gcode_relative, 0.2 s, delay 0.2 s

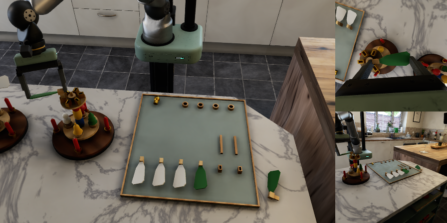R 667 -264 1093, 32 13 -94, 40 -92 1, 96. Base. Camera 1302 162 1699, -69 -6 -72, -9 100 0

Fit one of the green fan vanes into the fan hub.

G91 G1 X-0.2 Y0.1 Z-4.9 A0.0 B0.0 C0.0 S85.8
